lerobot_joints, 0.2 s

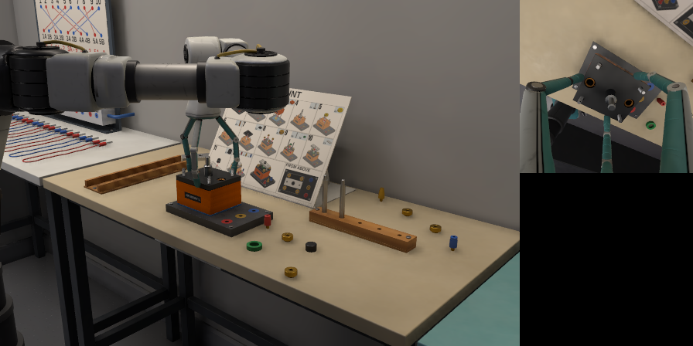R joints 91 80 -85 114 -90 92 -30, 415 -358 97, 0 0 -100, -45 -89 0, 110, tips 0 -55 200, 55 34 199, -55 34 199. Torso joints 313. Base. Camera -829 -868 532, 91 27 -31, 28 -96 -1
{"j1.pos": 90.8, "j2.pos": 80.4, "j3.pos": -85.2, "j4.pos": 113.8, "j5.pos": -89.9, "j6.pos": 92.2, "j7.pos": -29.6, "grip.pos": 63, "thumb_x.pos": 0.0, "thumb_y.pos": -55.3, "thumb_z.pos": 199.6, "index_x.pos": 55.3, "index_y.pos": 34.0, "index_z.pos": 199.4, "middle_x.pos": -55.2, "middle_y.pos": 33.9, "middle_z.pos": 199.4, "t1.pos": 312.8, "forward.pos": 0.0, "left.pos": 0.0, "turn_left.pos": 0.0}

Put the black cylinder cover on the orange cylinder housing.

{"j1.pos": 90.8, "j2.pos": 80.3, "j3.pos": -85.2, "j4.pos": 113.8, "j5.pos": -89.9, "j6.pos": 92.3, "j7.pos": -29.6, "grip.pos": 65, "thumb_x.pos": 0.0, "thumb_y.pos": -57.5, "thumb_z.pos": 199.6, "index_x.pos": 57.3, "index_y.pos": 35.2, "index_z.pos": 199.2, "middle_x.pos": -56.9, "middle_y.pos": 35.1, "middle_z.pos": 199.4, "t1.pos": 312.8, "forward.pos": 0.0, "left.pos": -0.1, "turn_left.pos": 0.0}
